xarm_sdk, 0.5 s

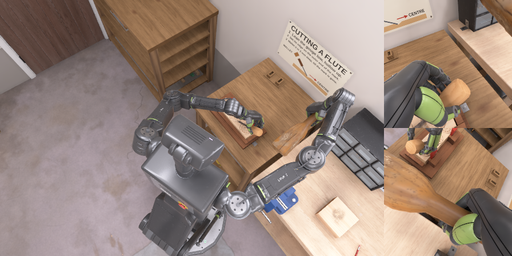R 595 -311 1098, -19 -36 -91, 22 89 -40, 0, tips 15 46 121, 22 48 125, 5 42 121, -12 47 122, -27 47 108. L 471 -100 982, -20 -39 -90, -91 41 3, 32, tips 16 -22 124, 22 -70 125, 4 -68 125, -12 -63 121, -27 -66 109. Base. Camera -173 -203 2278, 33 26 -91, 59 -81 -2
right.set_servo_cartesian([595.4, -311.4, 1098.0, -156.4, -4.9, 163.8])
right.set_gripper_position(0)
right.move_thumb(14.9, 45.6, 120.9)
right.move_index(21.6, 48.2, 124.8)
right.move_middle(5.0, 41.8, 121.3)
right.move_ring(-12.4, 46.6, 121.7)
right.move_little(-27.0, 46.7, 108.3)
left.set_servo_cartesian([470.8, -100.3, 982.3, 178.3, -26.3, -113.4])
left.set_gripper_position(283)
left.move_thumb(16.4, -21.6, 124.3)
left.move_index(21.8, -69.5, 125.4)
left.move_middle(4.1, -67.8, 125.3)
left.move_ring(-12.4, -63.4, 121.2)
left.move_little(-27.1, -65.6, 109.1)
base.move(0.0, 0.0, 0.0)

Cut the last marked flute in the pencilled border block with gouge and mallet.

right.set_servo_cartesian([592.8, -310.9, 1099.7, -156.4, -6.2, 163.8])
right.set_gripper_position(2)
right.move_thumb(21.9, 80.5, 99.7)
right.move_index(16.6, 12.9, 100.1)
right.move_middle(5.2, 36.6, 116.7)
right.move_ring(-12.4, 46.8, 121.1)
right.move_little(-26.3, 45.9, 108.4)
left.set_servo_cartesian([471.8, -100.9, 984.3, 178.4, -26.2, -113.5])
left.set_gripper_position(154)
left.move_thumb(20.5, -59.9, 109.4)
left.move_index(20.6, -48.3, 118.6)
left.move_middle(4.1, -58.2, 122.1)
left.move_ring(-12.1, -59.8, 120.1)
left.move_little(-27.2, -65.9, 109.1)
